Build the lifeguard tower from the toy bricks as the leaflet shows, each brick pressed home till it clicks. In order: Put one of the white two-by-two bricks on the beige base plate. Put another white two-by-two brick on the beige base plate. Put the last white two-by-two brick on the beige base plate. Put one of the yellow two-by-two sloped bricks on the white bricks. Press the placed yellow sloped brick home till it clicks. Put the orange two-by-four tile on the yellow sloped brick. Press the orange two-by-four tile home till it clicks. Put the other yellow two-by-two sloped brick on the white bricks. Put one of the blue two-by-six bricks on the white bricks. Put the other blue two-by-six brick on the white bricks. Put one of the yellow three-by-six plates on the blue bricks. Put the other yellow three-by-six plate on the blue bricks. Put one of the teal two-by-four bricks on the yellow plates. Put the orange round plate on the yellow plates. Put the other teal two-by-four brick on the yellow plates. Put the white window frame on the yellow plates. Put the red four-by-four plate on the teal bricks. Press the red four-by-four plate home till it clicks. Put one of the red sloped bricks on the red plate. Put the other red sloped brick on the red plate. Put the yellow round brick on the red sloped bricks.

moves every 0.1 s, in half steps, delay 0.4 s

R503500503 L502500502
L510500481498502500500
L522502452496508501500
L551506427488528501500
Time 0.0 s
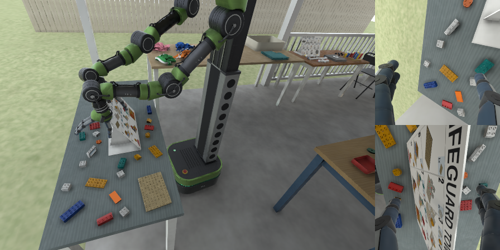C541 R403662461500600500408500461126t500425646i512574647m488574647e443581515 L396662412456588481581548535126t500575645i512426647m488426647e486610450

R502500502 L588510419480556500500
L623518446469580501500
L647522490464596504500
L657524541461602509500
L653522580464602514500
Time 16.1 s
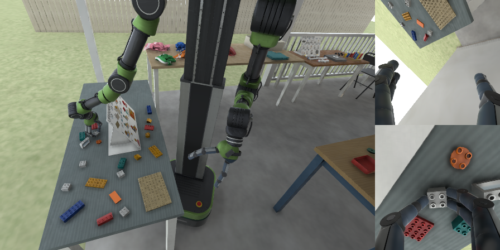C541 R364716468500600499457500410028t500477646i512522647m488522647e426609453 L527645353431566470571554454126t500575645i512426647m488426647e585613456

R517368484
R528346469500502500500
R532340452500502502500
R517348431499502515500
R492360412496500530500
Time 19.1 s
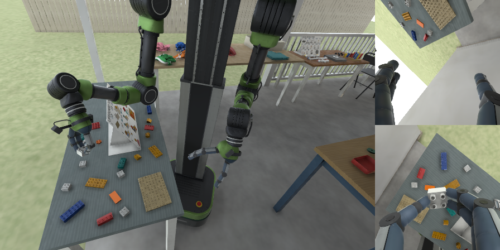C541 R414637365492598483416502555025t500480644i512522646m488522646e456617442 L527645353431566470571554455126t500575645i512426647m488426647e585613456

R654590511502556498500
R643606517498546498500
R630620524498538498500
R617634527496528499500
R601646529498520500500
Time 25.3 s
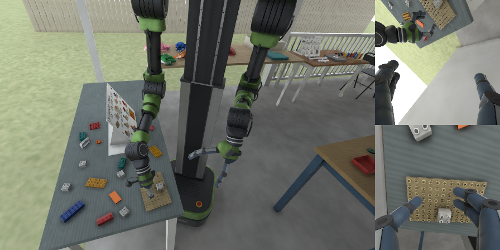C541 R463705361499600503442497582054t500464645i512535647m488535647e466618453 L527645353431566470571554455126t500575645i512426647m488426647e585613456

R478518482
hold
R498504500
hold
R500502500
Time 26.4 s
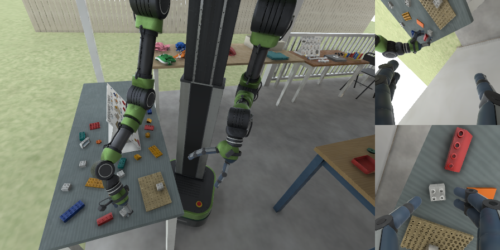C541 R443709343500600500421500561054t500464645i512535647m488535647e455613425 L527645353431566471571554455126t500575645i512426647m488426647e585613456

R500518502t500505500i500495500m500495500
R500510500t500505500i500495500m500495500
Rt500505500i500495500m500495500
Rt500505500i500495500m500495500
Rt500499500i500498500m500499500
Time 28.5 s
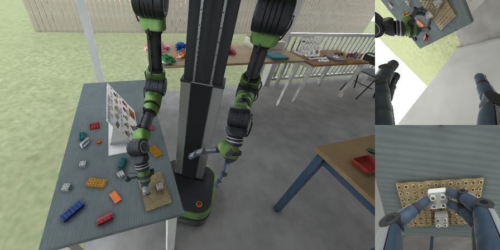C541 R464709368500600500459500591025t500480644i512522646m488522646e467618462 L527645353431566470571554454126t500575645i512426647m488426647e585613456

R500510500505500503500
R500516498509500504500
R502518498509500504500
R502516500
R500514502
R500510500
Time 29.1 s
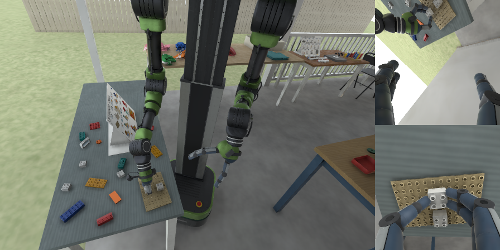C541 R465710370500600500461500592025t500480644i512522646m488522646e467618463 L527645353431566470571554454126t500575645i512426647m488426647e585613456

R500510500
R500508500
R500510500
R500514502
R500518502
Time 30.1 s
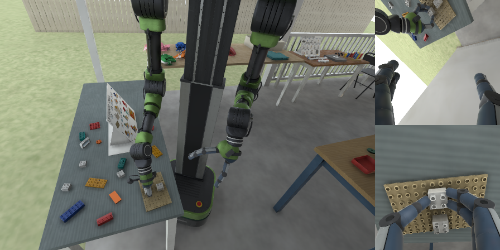C541 R465714369498600504461495592025t500480644i512522646m488522646e467618459 L527645353431566470571554454126t500575645i512426647m488426647e585613456

R498516502
R499510504
R498506502
R498504502
R498502502
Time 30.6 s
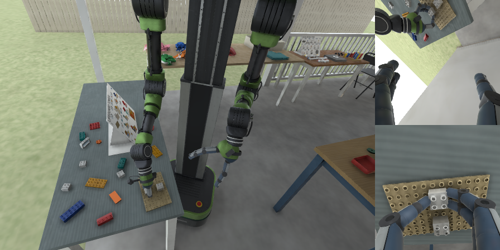C541 R465715369498600504461495592025t500481643i512522646m488522646e467618458 L527645353431566470571554454126t500575645i512426647m488426647e585613456

hold
R500504502
hold
R500504502
hold
Rt500523490i500480493m500480493
R500502502t500508497i500493498m500493498
R500500502t500499500i500501500m500501500
R500494502t500498500i500502500m500502500
R497486503t500497500i500503500m500503500
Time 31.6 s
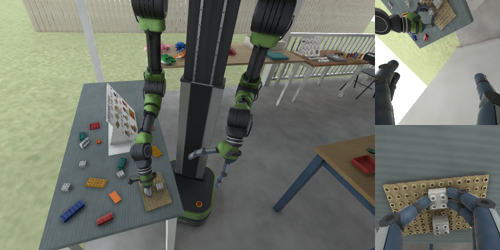C541 R465714369498600504461495592026t500480644i512523646m488523646e467618459 L527645353431566470571554454126t500575645i512426647m488426647e585613456

R477466509500496500500t500497500i500504500m500504500
R451450519500490500500t500488501i500511500m500511500
R421452530500470500500t500488501
R400464541500448500500
R387480544500422500500t500495501
R381490545498402500500
R377496544498388498500
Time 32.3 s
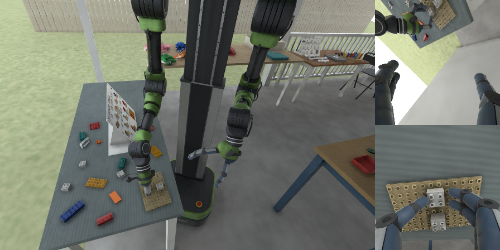C541 R463710370498600504459495591039t500473644i512529646m488529646e467618462 L527645353431566471571554454126t500575645i512426647m488426647e585613456

R377500546500378498500
R379500546502372498500
R383500545502370498500
R384500542502370498500
R384502540502372500500
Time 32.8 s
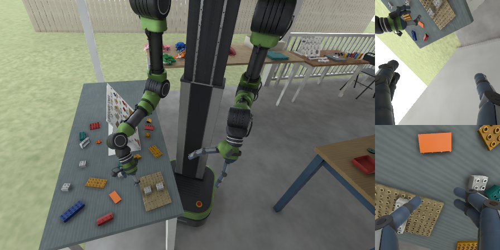C541 R441705379496600502421495561056t500463645i512536646m488536646e469618458 L527645353431566470571554454126t500575645i512426647m488426647e585613456

R381502535503372503500
R378504533502372508500
R386500542505372503500
R393496553510370498500
R392496557512370497500
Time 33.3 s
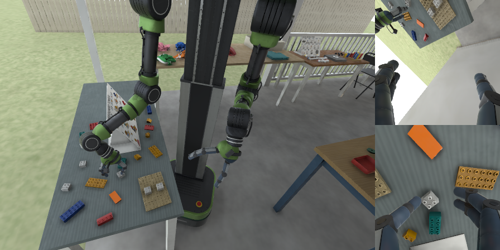C541 R418705387497600497402496480056t500463646i512536646m488536646e457618444 L527645353431566470571554454126t500575645i512426647m488426647e585613456

R384498557512370499500
R371502556509372502500
R363508555507378503500
R376520548505406503500
R398530539505438503500
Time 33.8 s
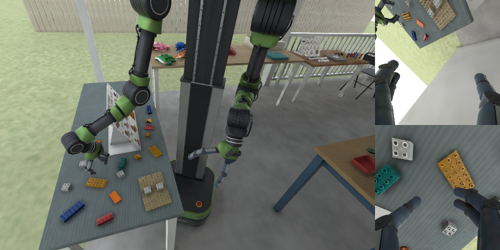C541 R396705395499600496451496413056t500463646i512536646m488536646e447615436 L527645353431566471571554454126t500575645i512426647m488426647e585613456

R436528525
R466518512
R487508505501494504500
hold
hold
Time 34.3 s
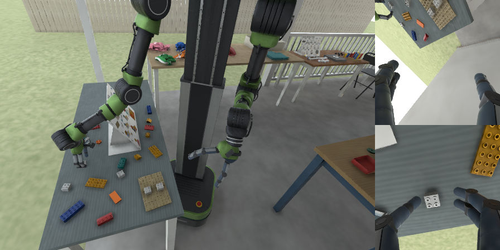C541 R373707405502600499519498402056t500463646i512536646m488536646e438612433 L527645353431566471571554454126t500575645i512426647m488426647e585613456

R500502500
R500504500t500504500i500496500m500496500
R500516500t500505500i500495500
R500526500t500505500m500495500
R500532500t500505500i500496500m500496500
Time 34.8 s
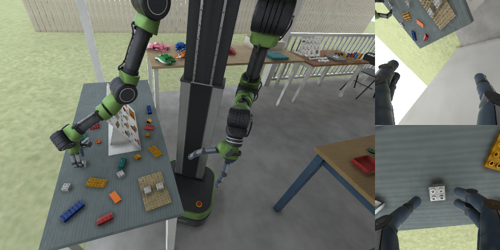C541 R369709407500600500526500403056t500463646i512536646m488536646e434610432 L527645353431566471571554455126t500575645i512426647m488426647e585613456

R500532500t500505500i500496500m500496500
R502526502t500505500i500496500m500496500
R500518500t500505500i500496500m500496500
R502510502t500505500i500496500m500496500
Rt500505500i500496500m500496500
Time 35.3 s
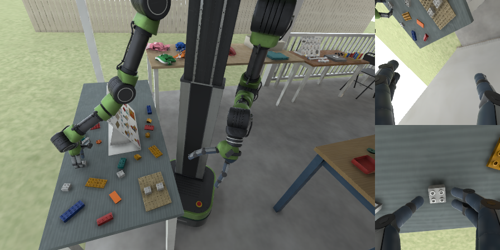C541 R368712407500600500526500403046t500468646i512531646m488531646e432609430 L527645353431566470571554454126t500575645i512426647m488426647e585613456

Rt500505500i500496500m500496500
Rt500505500i500496500m500496500
Rt500501500i500499501m500499501
Rt500512496i500492498m500492498
Rt500524489i500482494m500482494
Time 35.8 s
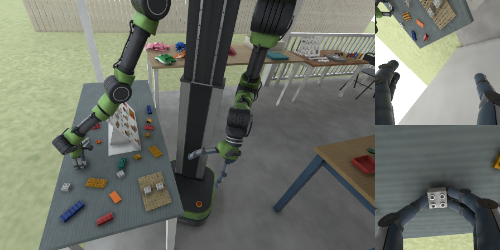C541 R369716407500600500526500403032t500476646i512525646m488525646e429607428 L527645353431566471571554455126t500575645i512426647m488426647e585613456

R502500502t500532482i500474489m500474489
R506486501t500530483
R520470498500502500500t500530485i500473489m500473489
R556454492500508500500
R597448486500518500500t500529486
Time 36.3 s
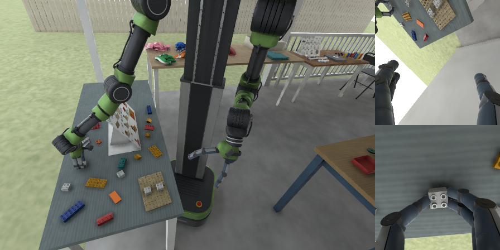C541 R369716407500600500526500403026t500481645i512523647m488523647e429607428 L527645353431566471571554455126t500575645i512426647m488426647e585613456

R633452482500532500500
R653462480500546500500
R663474478500560500500
R666484473498570498500
R663494457488578503500
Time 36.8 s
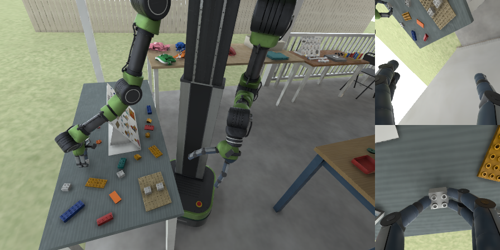C541 R377709405500600500521500402025t500481644i512523647m488523647e439612433 L527645353431566470571554455126t500575645i512426647m488426647e585613456

R658502444480584504500
R657506442479588505500
R660504454484588500500
R664502473492586492500
R668498491501580485500
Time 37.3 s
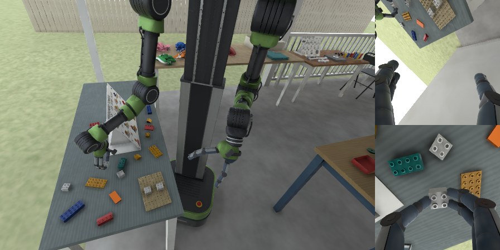C541 R408704399497600497479497402025t500481644i512523647m488523647e457617443 L527645353431566470571554455126t500575645i512426647m488426647e585613456

R670498507509572484500
R667498514515564482500
R666508508511560485500
R659518497508554490500
R634532493503540493500
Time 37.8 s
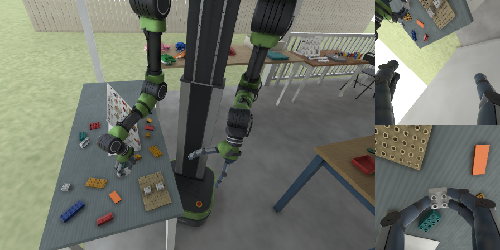C541 R438704391494600493430491429025t500481644i512523647m488523647e466618453 L527645353431566470571554455126t500575645i512426647m488426647e585613456

R601540492501526496500
R561536497t500528486i500472488m500472488
R532524497
hold
hold
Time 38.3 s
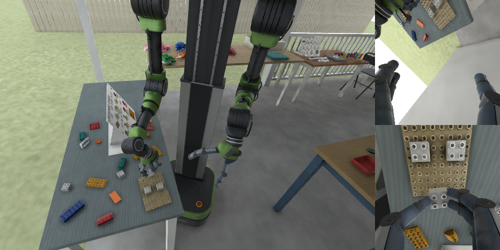C541 R468706391498600500410499457025t500481644i512523647m488523647e468618462 L527645353431566470571554455126t500575645i512426647m488426647e585613456

hold
hold
R503510503497500505500
R505516505494500510500
R506518507494500510500
R505516505495500507500
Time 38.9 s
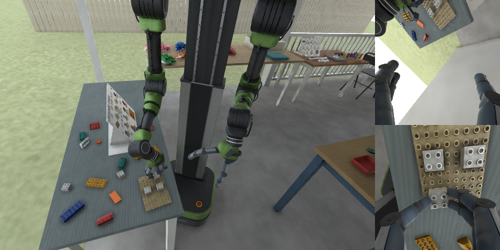C541 R474710390500600500408500461025t500481644i512523646m488523646e467618461 L527645353431566470571554454126t500575645i512426647m488426647e585613456

R502512502
R500512500
R500510500
R500510500
R500510500t500528487
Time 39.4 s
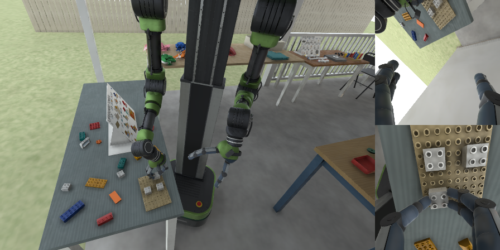C541 R474712391495600497408495461025t500481644i512523646m488523646e467618463 L527645353431566470571554454126t500575645i512426647m488426647e585613456

R500514500
R500518500
R500524500
R500524500
R500524500t500530484i500474490m500474490
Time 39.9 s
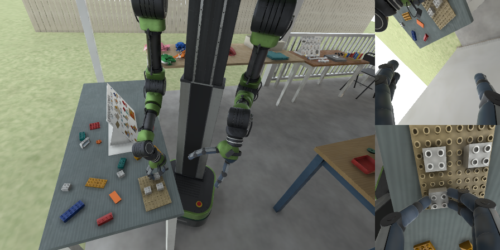C541 R474714391495600497408494461025t500481644i512523646m488523646e467618462 L527645353431566470571554454126t500575645i512426647m488426647e585613456

hold
hold
R498516500
R498510500
R498506500
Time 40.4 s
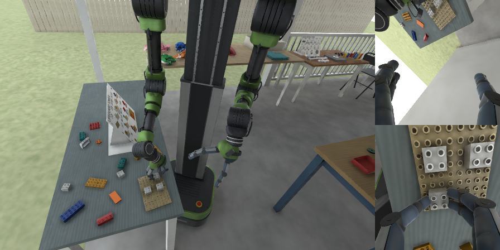C541 R474715391495600497408494461025t500481644i512523646m488523646e467618461 L527645353431566470571554454126t500575645i512426647m488426647e585613456

R500504500
R500504500
R500504500
hold
hold
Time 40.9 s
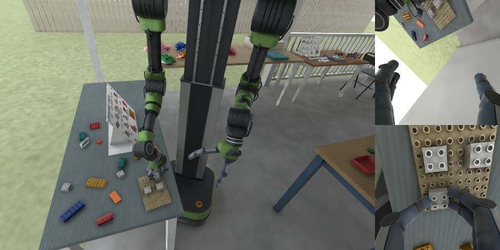C541 R474715391494600497408494461025t500482643i512523646m488523646e467618462 L527645353431566470571554454126t500575645i512426647m488426647e585613456

R500502500t500523490i500480493m500480493
R500500500t500508497i500493498m500493498
R500494500t500499500i500501500m500501500
R496486501t500498500i500502500m500502500
R479462499t500498500i500503500m500503500
R454440494500494500500t500497500i500504500m500504500
R415428484500474500500t500486501i500510500m500511500
R379428474500450502500m500509500
R358444454491434506500t500489501m500506500
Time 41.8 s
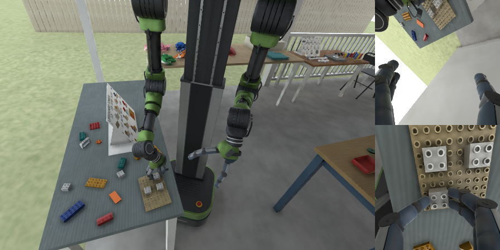C541 R474714391495600497408494461030t500479644i512525646m488525646e467618462 L527645353431566471571554455126t500575645i512426647m488426647e585613456

R352458433483424514500
R350470423480414519500
R350472425481402523500
R355470440491390523500
R364466461501382522500
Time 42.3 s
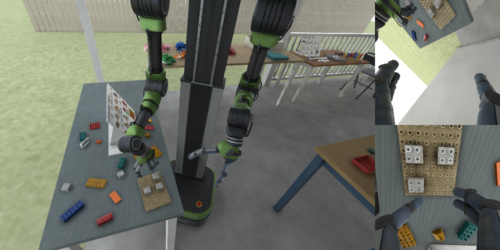C541 R458701387495600494418493444053t500465645i512535646m488535646e468618460 L527645353431566470571554454126t500575645i512426647m488426647e585613456

R376462487514380517500
R387458509525382513500
R395454526534384505500
R399452533537386502500
R388452523531384501500
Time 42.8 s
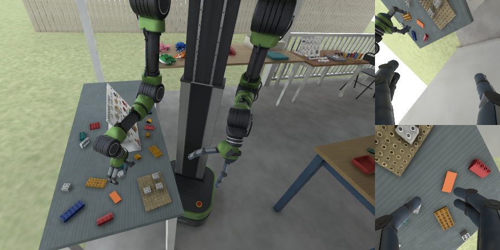C541 R430695374493597478470477408055t500463645i512536646m488536646e463618446 L527645353431566470571554455126t500575645i512426647m488426647e585613456

R378454503521380503500
R364456487512376506500
R354456477506374507500
R345454475502374508500
R338452473500382508500
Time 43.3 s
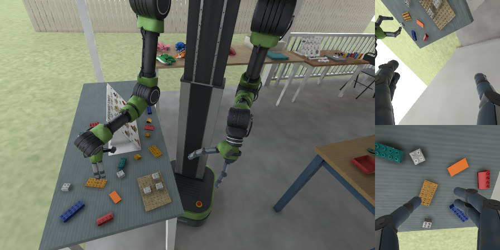C541 R409686377502600493545493411055t500463645i512536646m488536646e458617439 L527645353431566471571554454126t500575645i512426647m488426647e585613456

R347454475499404506500
R366460477499432506500
R406472484499460506500
hold
hold
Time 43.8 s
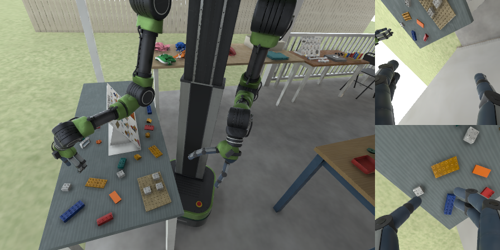C541 R382678374503600500596497472055t500463645i512536646m488536646e451616435 L527645353431566471571554454126t500575645i512426647m488426647e585613456

R496498499
hold
hold
R500502500
R500508500e500506500 L500508502e500506500
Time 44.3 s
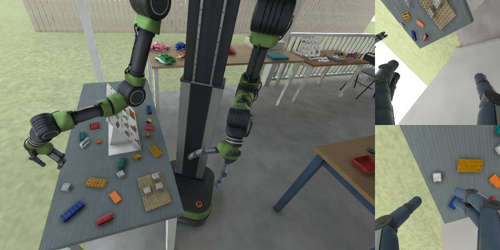C541 R364672371500600500600500502055t500463645i512536646m488536646e443613431 L527645353431566471571554455126t500575645i512426647m488426647e585613456

R500520502e500518500 L500520502e500518500
R500536502e500534500 L500538502e500536500
R500552502e500548500 L502554502e500548500
R500566500e500556498 L502568500e500556502
R500570500e500558498 L502570500e500558502
R502566500e500558498 L500566502e500558502
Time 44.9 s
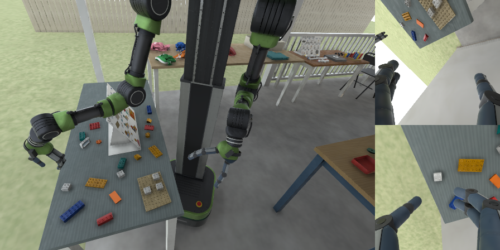C541 R364673371500600500600500502055t500463645i512536646m488536646e443613431 L527646353431566471571554454126t500575645i512426647m488426647e585614456

R502562502e500558500 L500560502e500558500
R502560502e500558500 L500560502e500558500
R500560502e500558500 L500560502e500558500
R500558502e500558500 L500560502e500558500
R500556502e500558500 L500558502e500558500
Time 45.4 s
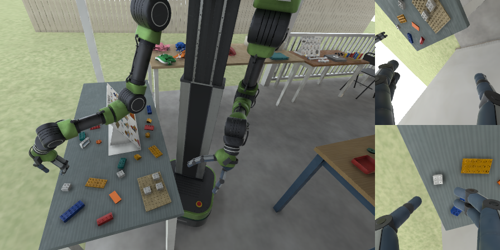C541 R363684371500600500600500502055t500463645i512536646m488536646e443624431 L527657353431566471571554455126t500575645i512426647m488426647e585624456

R500558502e500558500 L502558500e500558500
R502558502e500558500 L502558500e500558500
R500560500e500558500 L502560500e500558500
R500558500e500558500 L500558502e500558500
R500552500e500558500 L500552502e500558498
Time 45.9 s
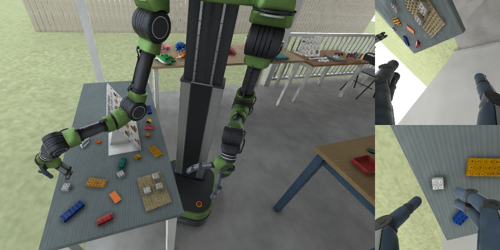C541 R363696371500600500600500502055t500463645i512536646m488536646e443635431 L527669353431566471571554455126t500575645i512426647m488426647e585635456

R500538502e500552500 L500538502e500552498
R502522502
hold
hold
hold
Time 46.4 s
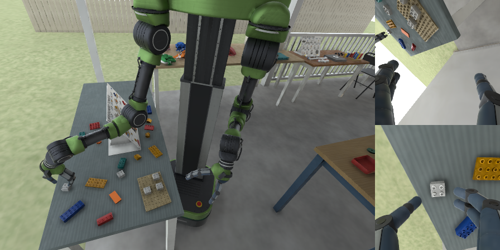C541 R363707371500600500600500502055t500463645i512536646m488536646e443646431 L527680353431566471571554455126t500575645i512426647m488426647e585646456

R500506500t500501500i500499500m500499500
R500516502t500505500i500495500m500495500
R500528502
R501534504500502498500t500505500i500495500m500495500
R500534502t500505500i500495500m500495500
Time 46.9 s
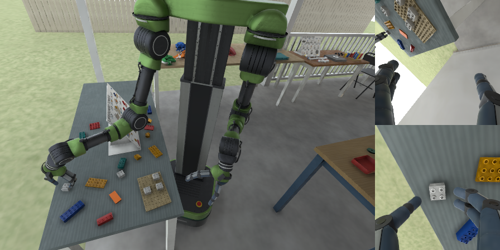C541 R364709371500600500600500502055t500463645i512536646m488536646e443650431 L527682353431566470571554454126t500575645i512426647m488426647e585651456

R500526502t500505500i500495500m500495500
R500518500500500500500t500504500i500495500m500495500
R502512502t500505500i500495500m500495500
Rt500504500i500495500m500495500
R502504502t500504500i500495500m500496500
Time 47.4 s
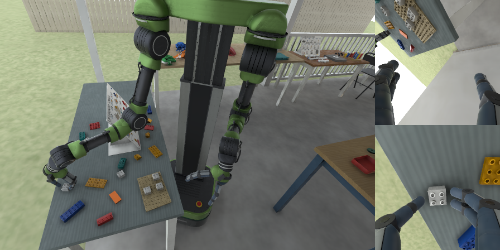C541 R364714371501600500600499501042t500470645i512529646m488529646e443650431 L527682353431566471571554455126t500575645i512426647m488426647e585651456

Rt500504500i500495500m500495500
Rt500499500i500500501m500500501
Rt500512496i500491497m500491497
Rt500524490i500482493m500482493
R502498502t500532484i500475489m500475489
R517478504
